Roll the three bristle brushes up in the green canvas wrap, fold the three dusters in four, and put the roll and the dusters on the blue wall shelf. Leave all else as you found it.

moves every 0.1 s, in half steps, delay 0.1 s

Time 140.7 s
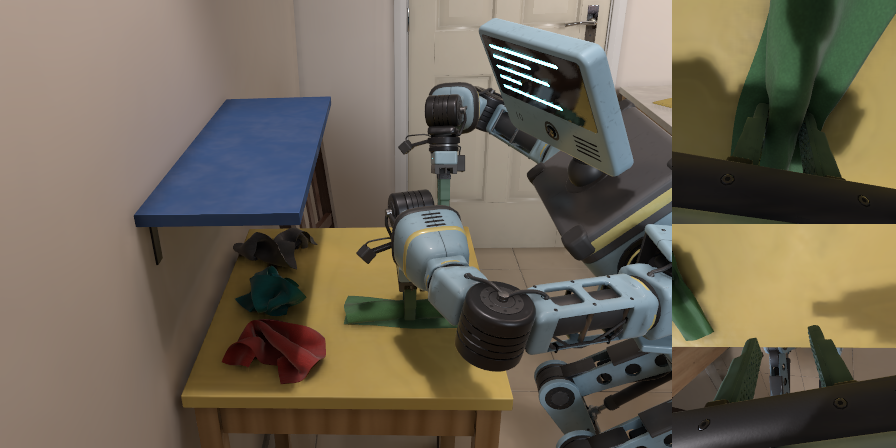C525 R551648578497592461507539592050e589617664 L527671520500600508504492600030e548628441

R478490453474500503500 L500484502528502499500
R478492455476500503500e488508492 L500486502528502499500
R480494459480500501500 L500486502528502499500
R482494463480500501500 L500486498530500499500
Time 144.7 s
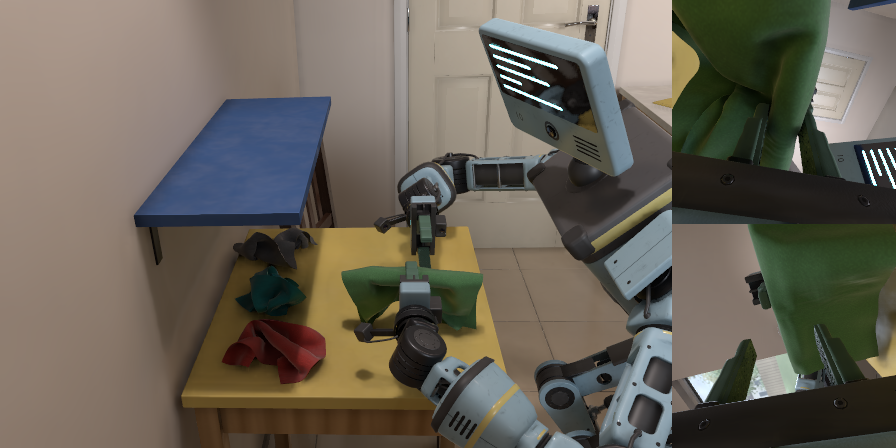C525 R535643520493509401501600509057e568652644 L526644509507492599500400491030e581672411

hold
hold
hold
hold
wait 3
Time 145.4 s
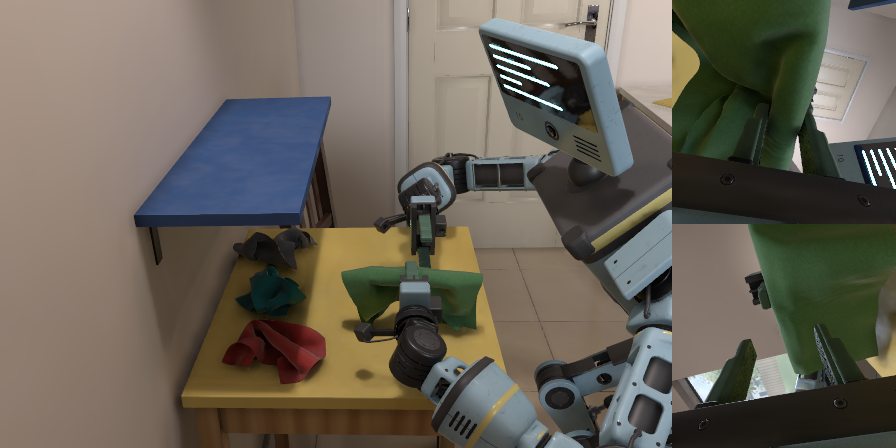C525 R535643520493509401501600509057e568652644 L526644509507492599500400492030e581672411

hold
R502500510502500500500 L502498502496504500500
R505500520504500500500 L504496504490506502500
R507500532508500500500 L504494508484510505500
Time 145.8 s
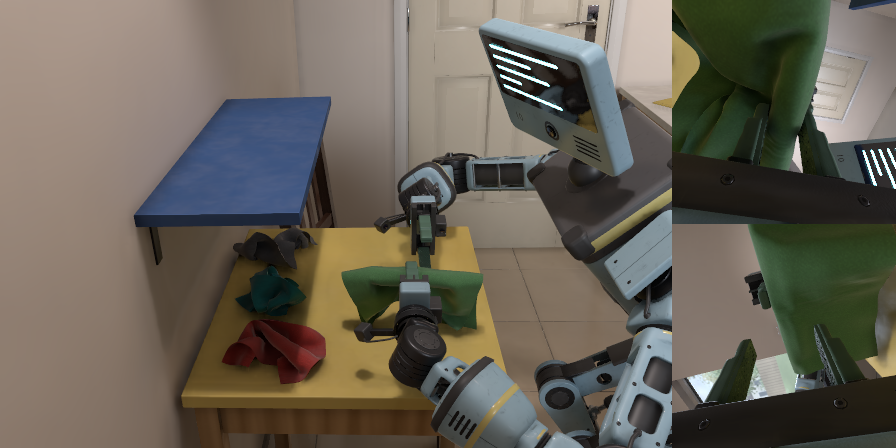C525 R535643521493509401501600509057e568652645 L526644509508493599500400493030e580671411

R510500540510500500497 L506494510480512505500
R510500548512500500500 L506494510476516505500
R512500552512500500500 L508494510474518507500
R512500552512500500500e531480537 L510494512472518507500
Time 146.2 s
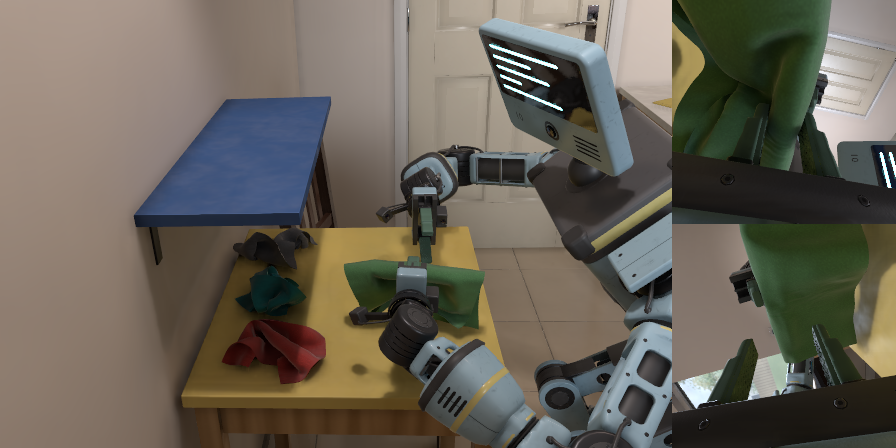C525 R537643529492516402501599516054e573649652 L528642511518507598503400506030e574666412

R512500552512500500500e531480535 L510494512472516507500
R512500552512498500500e531482533 L510494512474516507500
R512502550512498500497 L510496512474518507500
R512500548514500499496 L510496512472518507500
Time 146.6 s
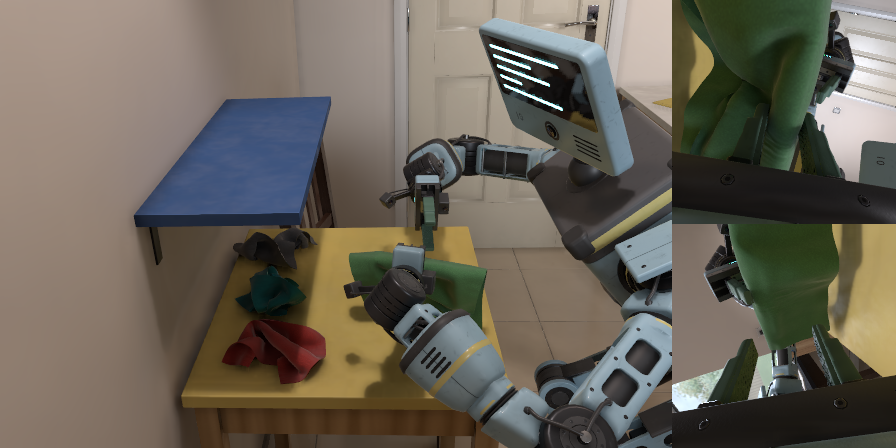C525 R539643542493526404502597526053e581644661 L530641514531529591512404527030e564657418

R512502548514500499500 L510496512472518507500
R512502548514500499500 L510496512476518509500
R510502546514500497500 L511498514478520513500
R510500544514500497500 L511498514481522515500
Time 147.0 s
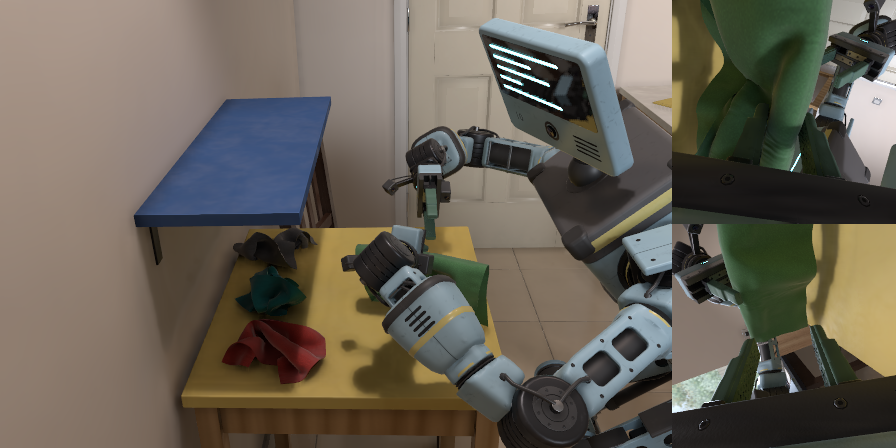C525 R542643551493534406502594534050e586642665 L532640516539546580521411541030e559651424

R512500544516500499500 L513496516483522517500
R512500542516500499500 L513498518483522517500
R512500542516500499497 L513498518483522517500e477464535
R512500542516500499500 L513498518483522517500
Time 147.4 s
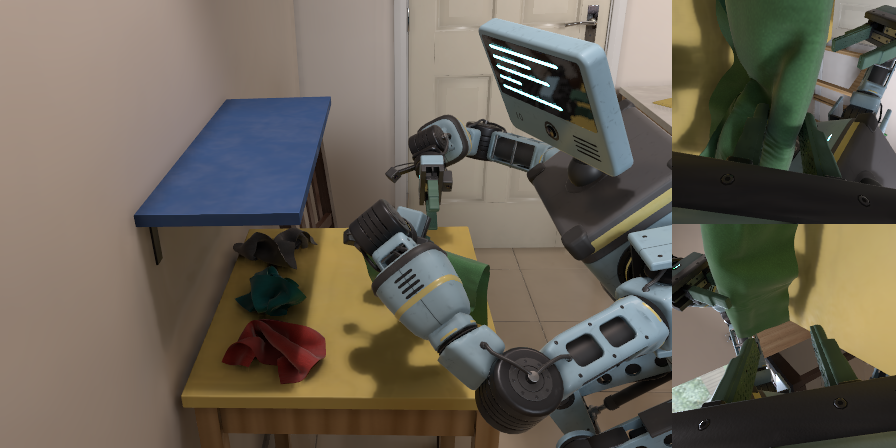C525 R544643560493544411503590544050e592638669 L535640519545561566538421547030e552645432

R512500542516500497500 L515498517485524517500
R510500540516500497500 L515498519485524517500
R510500540516500499500 L513498520483522517500
R512500538516500499500e518484509 L513498518483522517500
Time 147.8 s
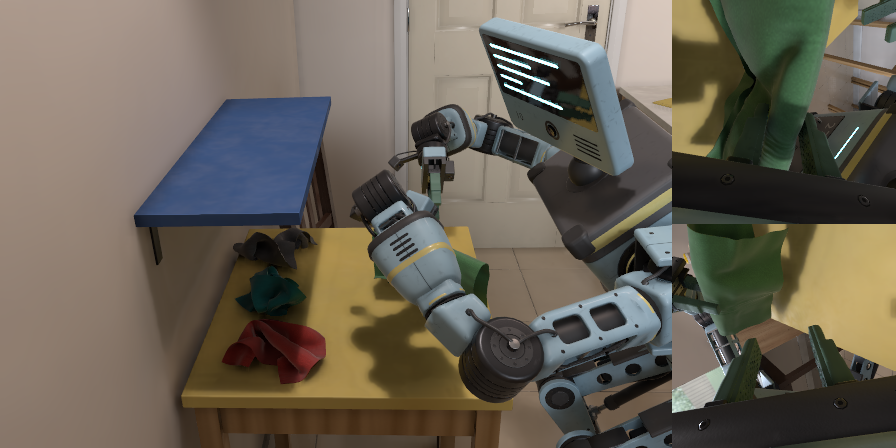C525 R546643569494555417504584554047e597635672 L538640523546574550556432548030e548638440

R512500538516500499500e518482509 L513498518483522517500e488458539
R510502538516500499500e516484507 L513500518483522517500e493448530
R510502538516500499497 L511500518485522517500e497444526
R509502536516500497500 L511500516485524517500e499448528
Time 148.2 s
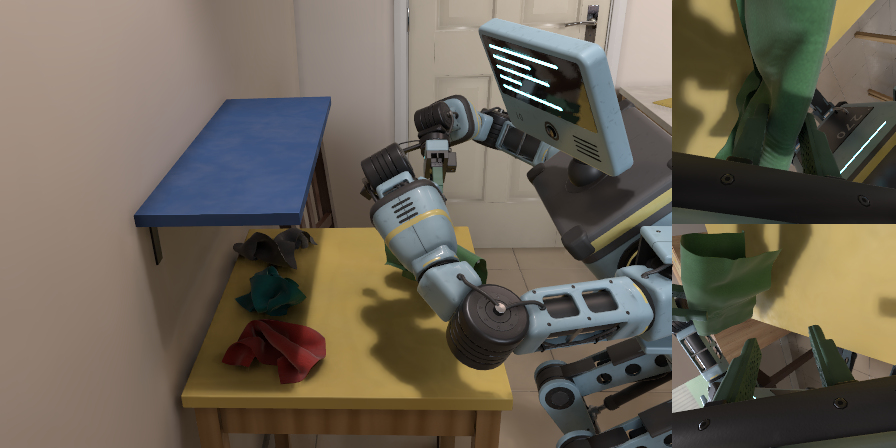C525 R549643578494565424504576565046e602632674 L541640528542586530573448545030e545626449

R509502534516500497500 L509500514485522515500e501450528
R507502522 L506500508490514508500e501468520
hold
hold
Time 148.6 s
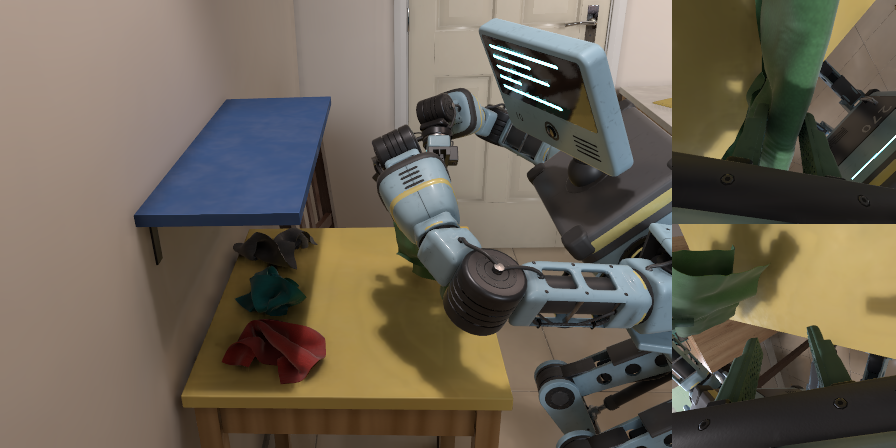C525 R551643584495571430505570571044e604630675 L542640530538591517583459538030e545619454

hold
hold
R505500516508500500500 L504500508498510508500e502480508
R507502532516500499500 L509502516499522516500e505464514
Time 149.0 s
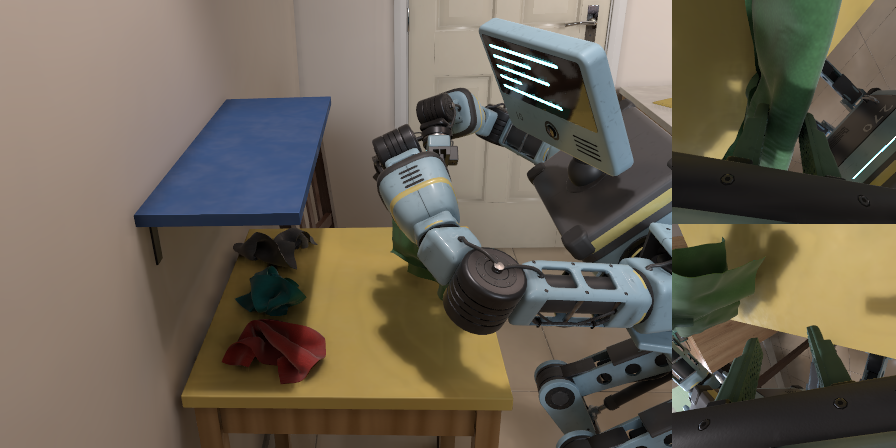C525 R551643584495571430505570571044e603630674 L542640530538591517583458538030e545620454

R510502538518500499500 L511502520497528518500
R510504538520500499497 L511504518497528518500
R510504538520500499500 L509504518497528516500
R509502536518500497500 L511502516497528516500
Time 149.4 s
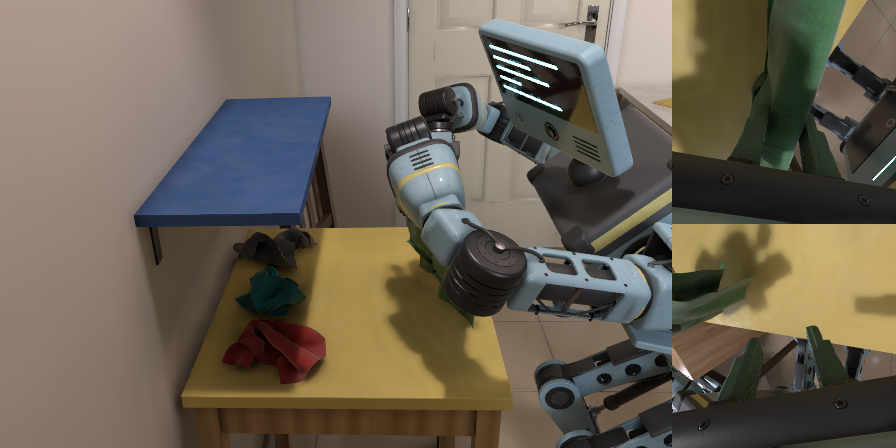C525 R553644592495581441506559581041e605629675 L545641534528596508594471520029e545614459

R509502534518500497500 L509504516497528518500e505476518
R509502530520502499500 L505506514497528518500e510462512
R509504524520500499500 L502506512497526516500
R509504520520500497500 L498510510497522514500
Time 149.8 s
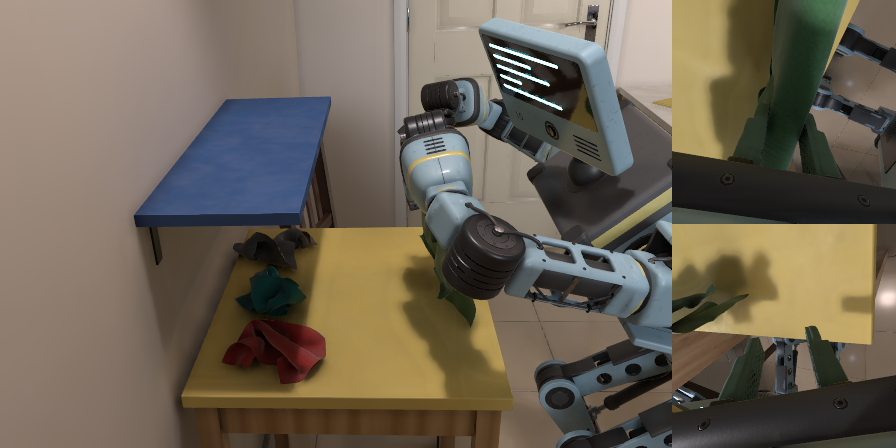C525 R555644599496588453507547588041e606627675 L546642537516599501599484501029e547608463

R507504518522500497500 L480526511498514510500
R509506516524500499500 L464542511
R506508512524500499500 L452552508500500500503
R504506508524500499500 L446556506
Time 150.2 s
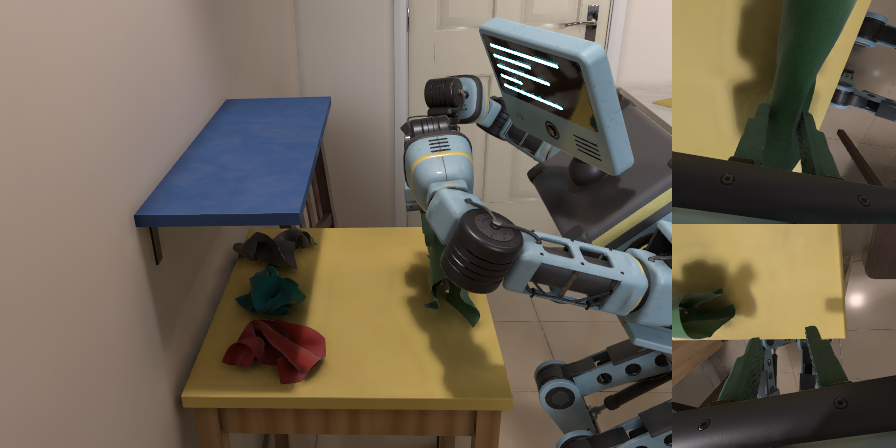C525 R557645603497595468507532594041e603625674 L541648540510599499599489492028e545612466

R502506504520500499500 L446554504500500500500
R500506502516500497500 L448550504e494524506
R500506500514500497500 L446546504e494520512
R500504500514500499500 L444542504e495520516
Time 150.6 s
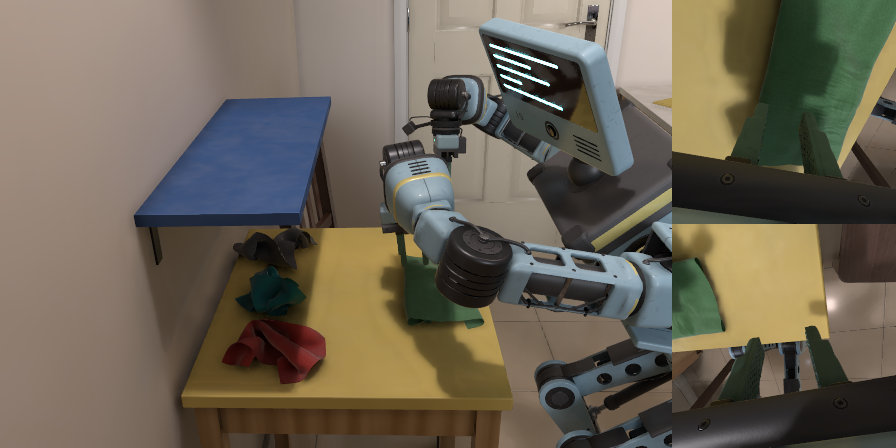C525 R557647604499598482507518598041e598623671 L530660541511599499599489492031e543618468

R500504500512500500500 L442540504500500502500
R500506500512500500500 L440536504500500506500
R500508500512500500500 L436532505500500506500
R500506500512500500500e490488492 L436526503500500508500
